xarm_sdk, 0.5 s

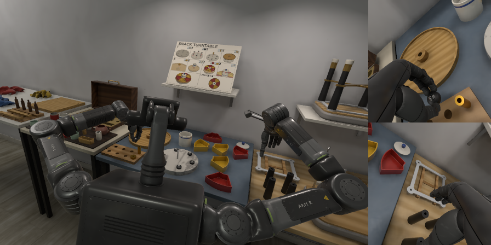R 539 -388 194, 0 0 -100, 92 -39 0, 96, tips 15 -12 123, 21 106 124, 4 106 125, -13 107 122, -28 104 102. L 629 270 95, 0 0 -100, -98 18 0, 19, tips 15 -27 124, 23 -61 125, 6 -61 125, -10 -41 57, -22 -41 51. Base. Camera -282 -138 594, 92 14 -37, 18 -98 8
right.set_servo_cartesian([539.3, -388.4, 194.4, 179.8, -0.1, 66.9])
right.set_gripper_position(850)
right.move_thumb(15.0, -12.0, 123.1)
right.move_index(21.1, 105.6, 124.2)
right.move_middle(4.0, 106.3, 125.3)
right.move_ring(-12.5, 106.7, 121.6)
right.move_little(-28.1, 104.4, 102.2)
left.set_servo_cartesian([629.4, 270.2, 94.8, -179.9, 0.3, -100.4])
left.set_gripper_position(168)
left.move_thumb(14.7, -27.3, 124.0)
left.move_index(23.2, -61.0, 125.1)
left.move_middle(6.1, -61.5, 125.1)
left.move_ring(-10.1, -40.6, 57.2)
left.move_little(-21.5, -40.7, 51.3)
base.move(0.0, 0.0, 0.0)

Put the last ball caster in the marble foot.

right.set_servo_cartesian([539.4, -388.8, 194.1, 179.8, -0.1, 66.9])
right.move_thumb(14.9, -12.0, 123.1)
left.set_servo_cartesian([624.2, 140.3, 83.9, -179.9, 0.2, -100.5])
left.set_gripper_position(38)
left.move_thumb(16.7, -44.0, 119.4)
left.move_index(21.9, -52.9, 122.3)
left.move_middle(5.4, -53.4, 121.9)
left.move_ring(-9.9, -43.0, 55.8)
left.move_little(-21.7, -42.1, 51.0)
base.move(0.0, -0.2, 0.0)
